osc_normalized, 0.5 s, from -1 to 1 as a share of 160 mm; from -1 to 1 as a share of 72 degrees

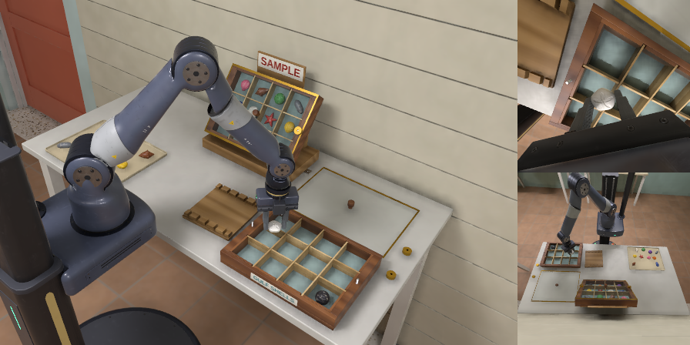R 382 -334 889, 0 1 -100, 70 -71 -1, 41. Base. Camera -460 -880 1840, 64 47 -61, 61 -79 3

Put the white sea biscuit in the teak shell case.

[-0.040, -0.356, -0.105, 0.005, 0.000, 0.008, 0.33, 0.000, 0.000, 0.000]
